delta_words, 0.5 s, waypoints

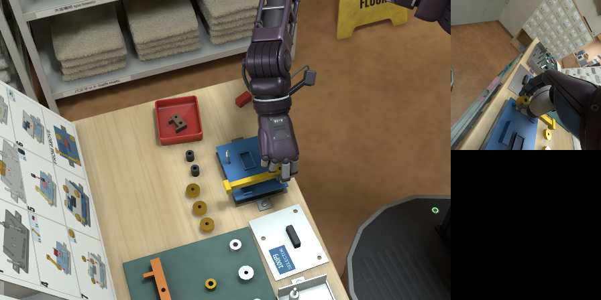R 69 1008 680, -7 100 -5, 24 -3 -97, 13, tips 12 25 104, 20 50 105, 6 51 105, -8 36 47, -18 35 43. Base. Camera 1923, -2 81 58, 100 3 0

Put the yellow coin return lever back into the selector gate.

R down 4 close 13t501512497i499497499m499492496r500500500l501499501 B500500500
